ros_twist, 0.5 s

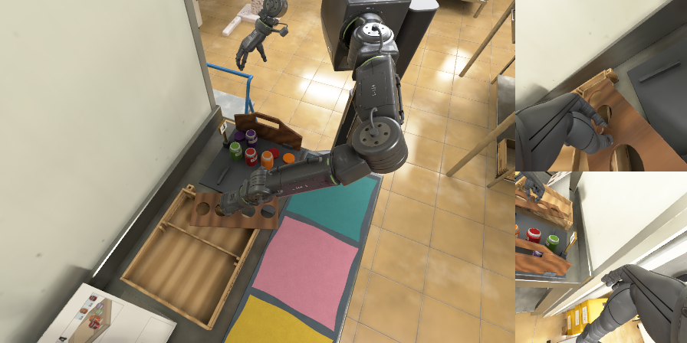R 378 -29 222, 0 0 -100, 92 39 0, 81, tips 13 -10 103, 18 89 104, 3 90 105, -11 90 102, -24 88 86. L 468 488 74, 0 0 -100, -99 11 0, 4, tips 13 -26 104, 14 -47 106, 5 -37 55, -8 -33 49, -18 -33 45. Base. Camera 381 839 857, 0 -53 -85, -100 5 -3

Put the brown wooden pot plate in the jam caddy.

right_twist: {linear: {x: 0.000, y: 0.000, z: 0.000}, angular: {x: 0.00, y: 0.00, z: 0.00}}
right_gripper: {position: 0.081}
right_thumb: {thumb_x: 0.000, thumb_y: 0.000, thumb_z: 0.000}
right_index: {index_x: 0.000, index_y: 0.000, index_z: 0.000}
right_middle: {middle_x: 0.000, middle_y: 0.000, middle_z: 0.000}
right_ring: {ring_x: 0.000, ring_y: 0.000, ring_z: 0.000}
right_little: {little_x: 0.000, little_y: 0.000, little_z: 0.000}
left_twist: {linear: {x: 0.036, y: 0.013, z: 0.023}, angular: {x: 0.00, y: 0.00, z: -0.16}}
left_gripper: {position: 0.000}
left_thumb: {thumb_x: 0.000, thumb_y: 0.000, thumb_z: 0.000}
left_index: {index_x: 0.000, index_y: 0.000, index_z: 0.000}
left_middle: {middle_x: 0.000, middle_y: -0.002, middle_z: -0.003}
left_ring: {ring_x: -0.001, ring_y: -0.003, ring_z: -0.005}
left_little: {little_x: 0.000, little_y: -0.002, little_z: -0.001}
cmd_vel: {linear: {x: 0.000, y: 0.000}, angular: {z: 0.000}}
